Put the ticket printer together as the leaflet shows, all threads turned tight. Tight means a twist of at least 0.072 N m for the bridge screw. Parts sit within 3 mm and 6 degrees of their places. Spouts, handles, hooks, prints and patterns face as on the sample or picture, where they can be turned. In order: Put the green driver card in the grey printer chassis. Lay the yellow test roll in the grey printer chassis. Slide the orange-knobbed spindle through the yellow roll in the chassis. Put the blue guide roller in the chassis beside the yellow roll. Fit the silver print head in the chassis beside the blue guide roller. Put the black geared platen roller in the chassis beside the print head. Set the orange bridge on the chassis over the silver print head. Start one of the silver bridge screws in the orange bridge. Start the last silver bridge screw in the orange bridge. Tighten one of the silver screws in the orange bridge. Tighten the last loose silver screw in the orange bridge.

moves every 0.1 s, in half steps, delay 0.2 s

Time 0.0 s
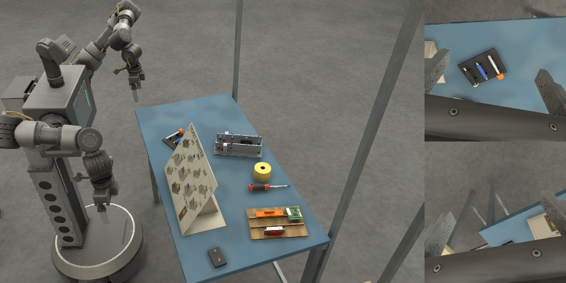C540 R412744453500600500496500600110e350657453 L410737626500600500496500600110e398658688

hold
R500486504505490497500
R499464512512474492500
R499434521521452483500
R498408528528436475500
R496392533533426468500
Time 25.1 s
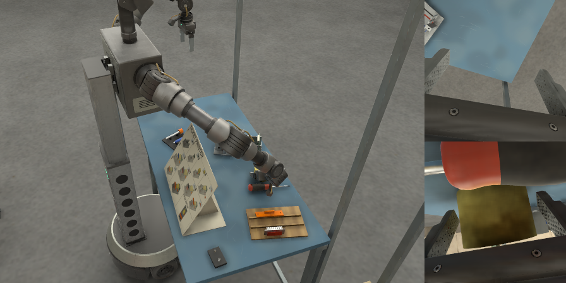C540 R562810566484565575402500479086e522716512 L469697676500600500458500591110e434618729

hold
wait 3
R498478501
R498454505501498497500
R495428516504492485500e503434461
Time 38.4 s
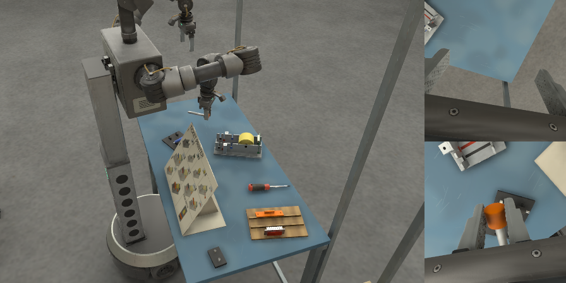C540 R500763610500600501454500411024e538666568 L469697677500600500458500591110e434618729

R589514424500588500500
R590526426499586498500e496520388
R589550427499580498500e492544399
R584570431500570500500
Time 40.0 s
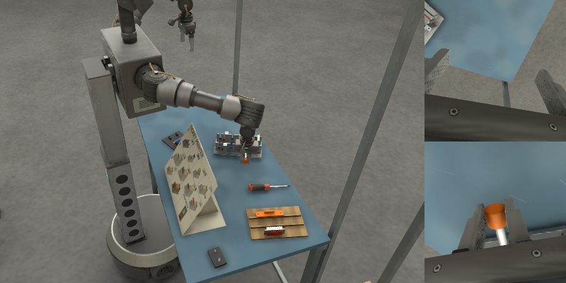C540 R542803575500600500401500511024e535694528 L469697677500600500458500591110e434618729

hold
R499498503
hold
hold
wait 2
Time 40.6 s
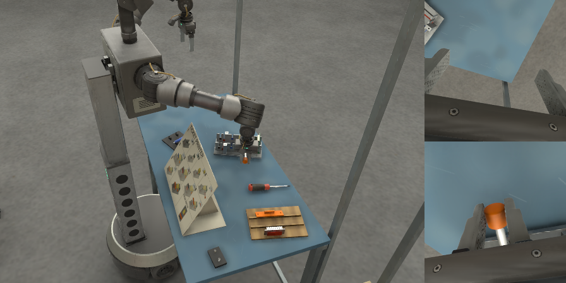C540 R542803575500600500401500511024e535694528 L469697677500600500458500591110e434618729

R500500504
R500502509
R499502512500502500500
R500500513
R500498513
R500498513
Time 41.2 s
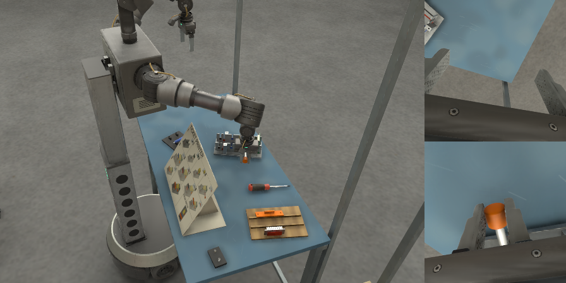C540 R542803577500600500401500512024e536695530 L469697676500600500458500591110e434618729

R502500513
R502500513
R502500513
R502500513
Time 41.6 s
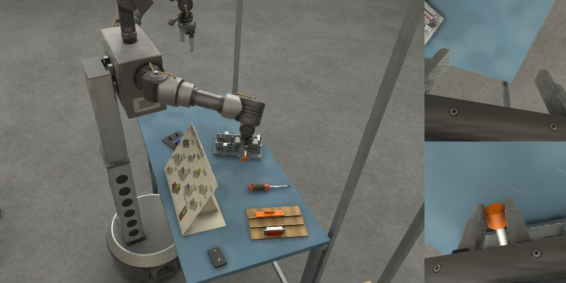C540 R542803579500600500401500512024e536695532 L469697677500600500458500591110e434618729

R502500513
R502500513
R502498513
R502498513
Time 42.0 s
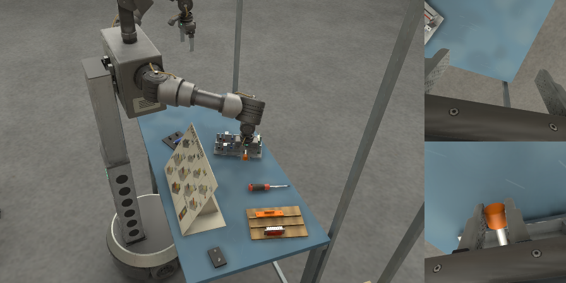C540 R542803582500600500401500512024e537695534 L469697677500600500458500591110e434618729

R502500513
R502500513
R502500513
R502500513
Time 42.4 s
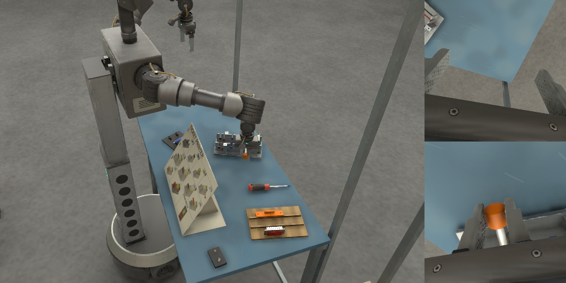C540 R542803584500600500401500512024e537696536 L469697677500600500458500591110e434618729

R500500513
R500498513
R502498513
R502500513
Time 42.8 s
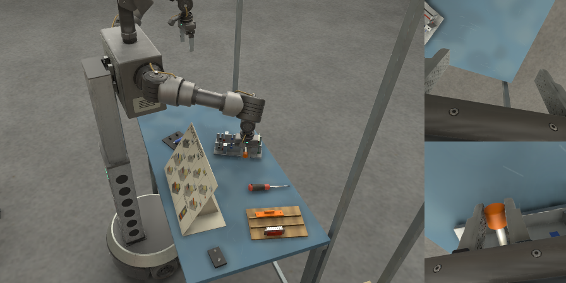C540 R543803586500600500401500512024e538696539 L469697677500600500458500591110e434618729

R502500513
R500500513
R500498513
R502500513
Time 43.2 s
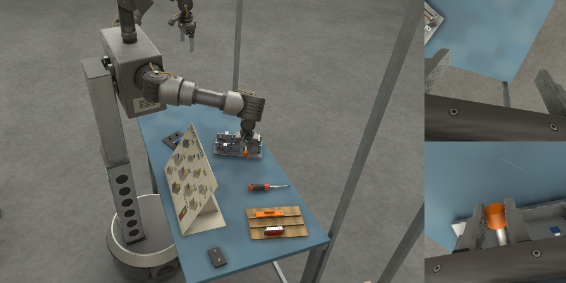C540 R543803589500600500401500512024e538696541 L469697677500600500458500591110e434618729

R502500513
R502500513
R500498513
R500498513
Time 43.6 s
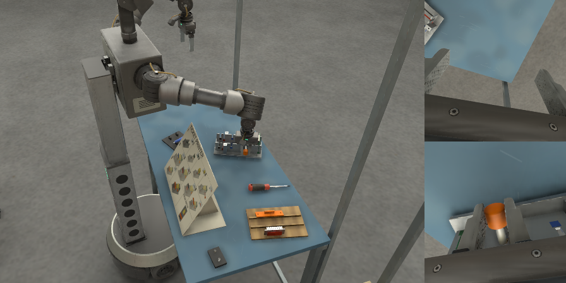C540 R543803591500600500401500512024e538697543 L469697677500600500458500591110e434618729

R500500513
R502500513
R502500513
R502498513
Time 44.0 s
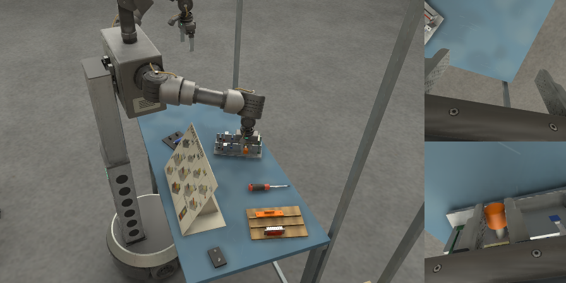C540 R543803594500600500401500512024e539697546 L469697677500600500458500591110e434618729

R502500513
R502500513
R500500513
R502500513
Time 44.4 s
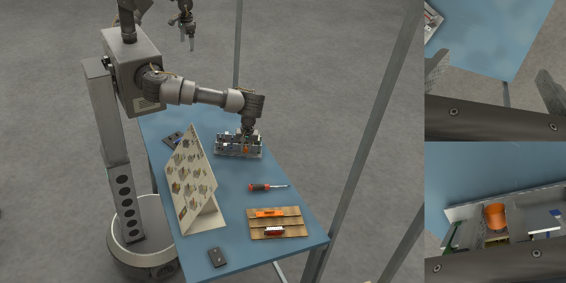C540 R544803596500600500401500512024e539697548 L469697677500600500458500591110e434618729

R502500513e502494517
R502498513e502494517
R502498513
R502500517
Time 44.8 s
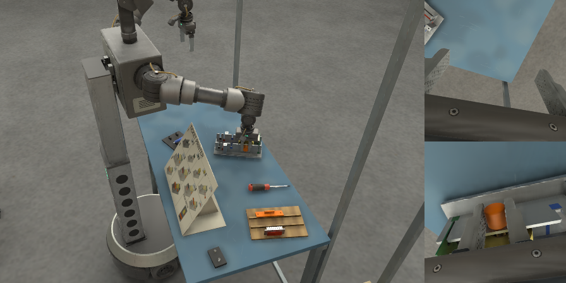C540 R544803598500600500401500512024e539697550 L469697676500600500458500591110e434618729

R500500500
hold
hold
hold
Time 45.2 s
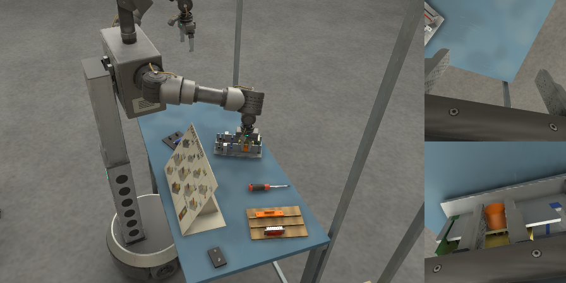C540 R544803598500600500401500512024e539697550 L469697676500600500458500591110e434618729

hold
hold
R501500502500500500516
hold
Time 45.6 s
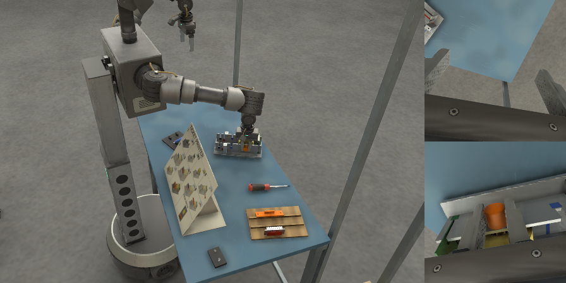C540 R544803598500600500401500512024e539697550 L469697676500600500458500591110e434618729

hold
hold
hold
hold
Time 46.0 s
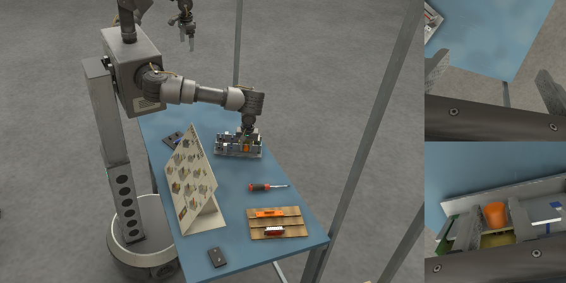C540 R544803599500600500401500511040e539697550 L469697677500600500458500591110e434618729

R497488499
R497464499
R488440504500498500500
R470430508500496500500
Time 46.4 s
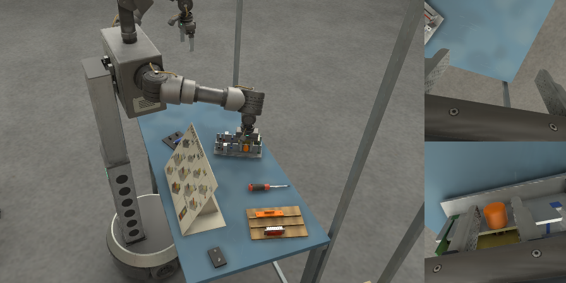C540 R544802599500600500401500512040e539695550 L469697676500600500458500591110e434618729

R442430518500490500500
R411440527500480500500e504464525
R384454536500470500540e503472550
R366470540498462501540
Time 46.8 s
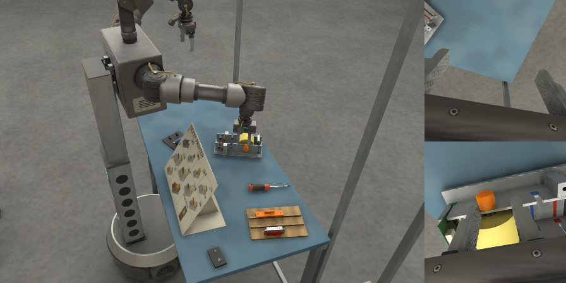C540 R537789601500600500400500507040e540688550 L469697676500600500458500591110e434618729

R360484543498458501540
R358494542498454501540
R356502543501454502535
R358506542501452502500e465524640
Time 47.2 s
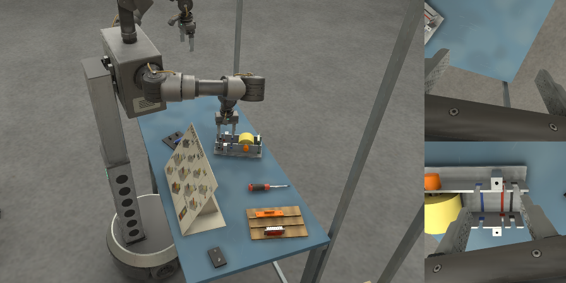C540 R512784608501600500402501483076e539687566 L469697677500600500458500591110e434618729

R358510542501454502500e453522651
R360514541500456500500e434510667
R360522541500460500500e415520665
R364532541498462501500e402538649
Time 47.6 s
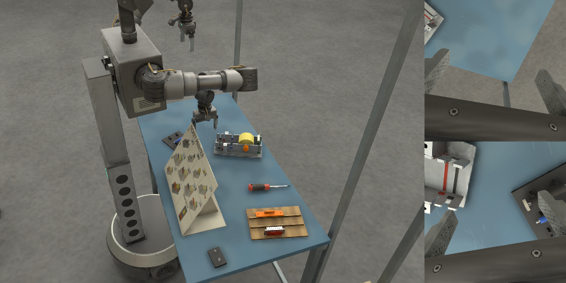C540 R485785617500600500412501453104e531691594 L469697676500600500458500591110e434618729

R381540535498470501500e409556613
R411542527500482500500e421552580
R443534515500492500500
R474520506
